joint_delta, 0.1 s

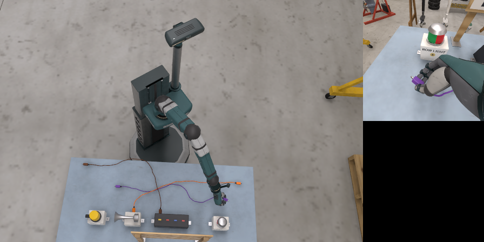R joints 0 58 81 8 64, 758 36 901, 22 54 -81, 63 -72 -30, 12, tips 15 29 124, 24 58 125, 6 55 125. Torso joints 709. Base. Camera 878 -536 3116, -31 27 -91, 56 83 5

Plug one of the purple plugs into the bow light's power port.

R509498505509584488t501513497i499495499m499493497 B500500500
